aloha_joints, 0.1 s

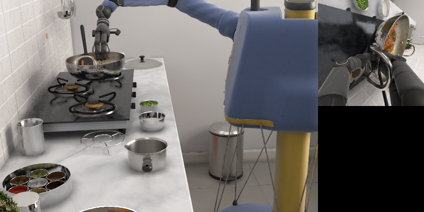R joints 111 37 -98 101 -47 40 74, 751 48 234, -15 69 -70, -14 69 71, 0, tips 0 -13 176, 15 9 178, -15 8 177. Torso joints 530. Base. Camera 43 1925 658, 22 -92 -32, -98 -22 -4
[1.943, 0.646, -1.703, 1.761, -0.819, 0.698, 1.287, 0.00, 0.000, -0.013, 0.176, 0.015, 0.009, 0.178, -0.015, 0.008, 0.177, 0.530, 0.000, 0.000, 0.000]

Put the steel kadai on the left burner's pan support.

[1.897, 0.618, -1.655, 1.784, -0.750, 0.648, 1.355, 0.00, 0.000, 0.018, 0.159, 0.015, -0.014, 0.166, -0.015, -0.010, 0.168, 0.529, 0.000, 0.000, 0.000]
